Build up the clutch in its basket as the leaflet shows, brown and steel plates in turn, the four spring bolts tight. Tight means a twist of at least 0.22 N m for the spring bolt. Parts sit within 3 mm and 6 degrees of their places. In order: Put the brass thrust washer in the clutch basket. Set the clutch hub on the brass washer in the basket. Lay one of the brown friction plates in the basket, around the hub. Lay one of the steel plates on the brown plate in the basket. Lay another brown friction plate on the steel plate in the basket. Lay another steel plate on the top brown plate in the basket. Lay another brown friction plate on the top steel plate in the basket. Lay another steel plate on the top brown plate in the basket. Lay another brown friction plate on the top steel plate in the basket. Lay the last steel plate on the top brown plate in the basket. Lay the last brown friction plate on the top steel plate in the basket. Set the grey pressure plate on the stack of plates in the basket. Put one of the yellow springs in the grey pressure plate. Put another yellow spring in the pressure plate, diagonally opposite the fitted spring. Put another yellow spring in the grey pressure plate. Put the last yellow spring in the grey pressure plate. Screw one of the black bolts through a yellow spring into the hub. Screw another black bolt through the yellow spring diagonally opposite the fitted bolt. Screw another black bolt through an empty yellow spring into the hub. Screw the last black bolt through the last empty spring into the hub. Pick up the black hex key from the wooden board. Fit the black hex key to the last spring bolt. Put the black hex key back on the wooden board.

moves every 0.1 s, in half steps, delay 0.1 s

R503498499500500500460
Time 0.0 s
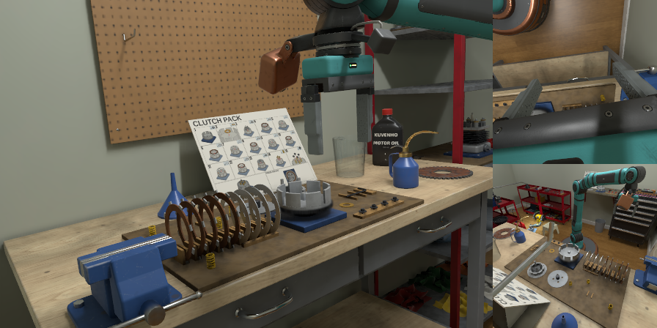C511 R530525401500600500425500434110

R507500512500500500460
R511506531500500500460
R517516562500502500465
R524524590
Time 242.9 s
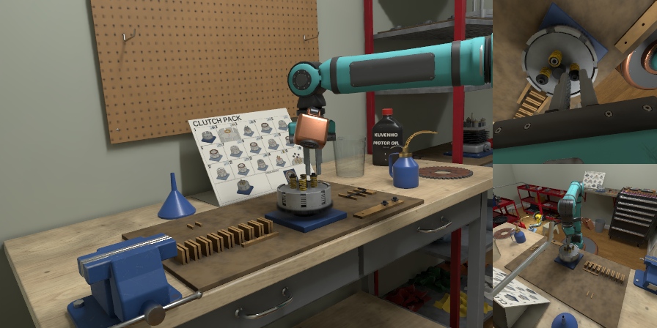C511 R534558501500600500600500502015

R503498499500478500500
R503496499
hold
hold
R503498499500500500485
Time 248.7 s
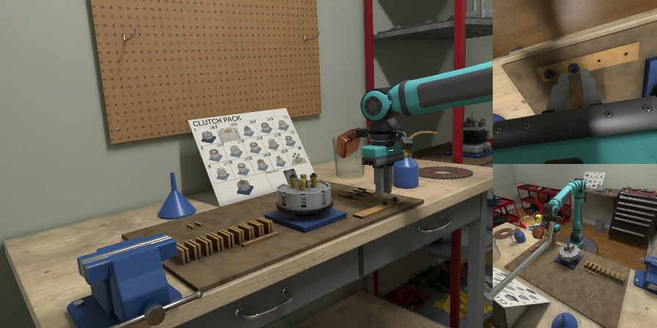C511 R582577512500600500418500442021

hold
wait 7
R499498497
hold
hold
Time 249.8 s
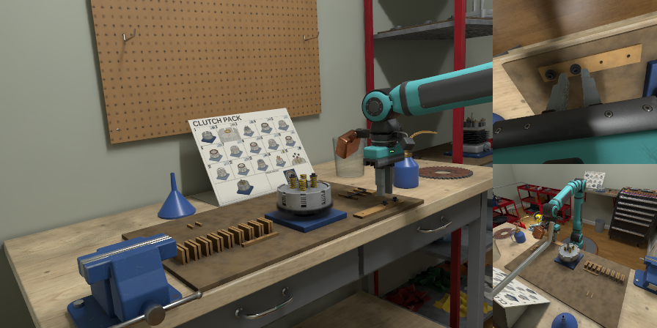C511 R582577512500600500419500442021

hold
R501510498500498500500
R501520498
R501526498
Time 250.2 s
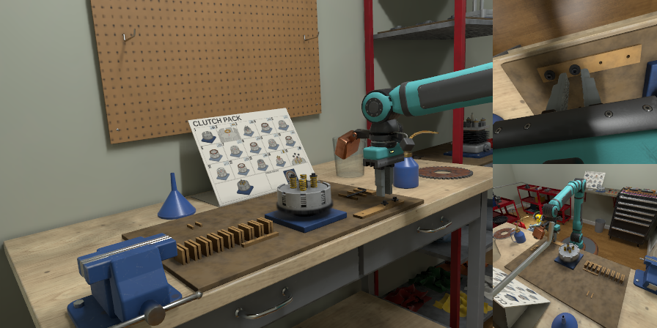C511 R582578512500600500419500441021

R501524498
R501516498
R501510498
hold
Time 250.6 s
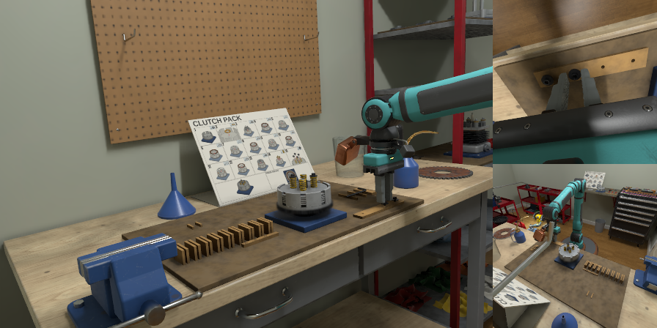C511 R582582512500600500419500441021

hold
hold
R501498498501500498480
hold
hold
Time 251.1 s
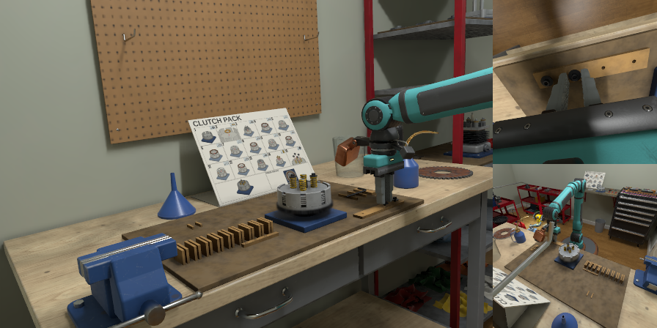C511 R582583512500600500419500441019

hold
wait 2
R501484498
R499470497500496500500
R483450493500476500500
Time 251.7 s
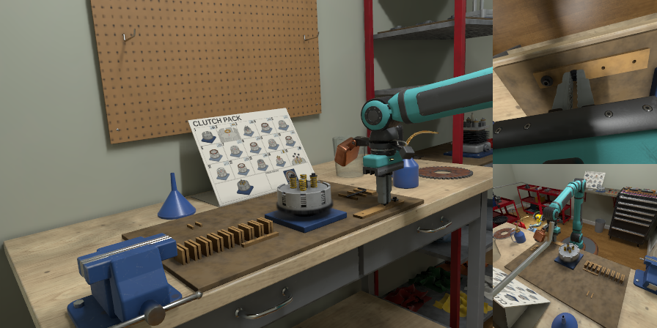C511 R582582512501600500419501441009

R461440486500450500500
R431430478499416502500
R407426470499388502500
R392422464499370502500
